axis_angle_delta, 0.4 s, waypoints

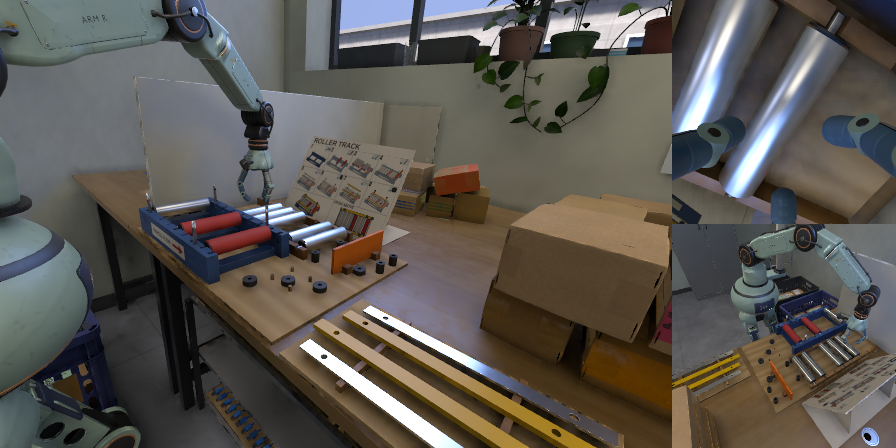R 578 245 833, -1 -1 -100, 1 100 -1, 56, tips 0 -36 147, 31 18 147, -31 18 147. Base. Camera 15 -581 1108, 71 62 -34, 67 -74 6

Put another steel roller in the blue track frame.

position: 0.2 0.1 -3.7; rotation: 0.00 -0.09 1.00 0.5; gripper: 5.6; thumb: 0.0 0.0 0.0; index: 0.0 0.0 0.0; middle: 0.0 0.0 0.0
base: 0.0 0.0 0.0
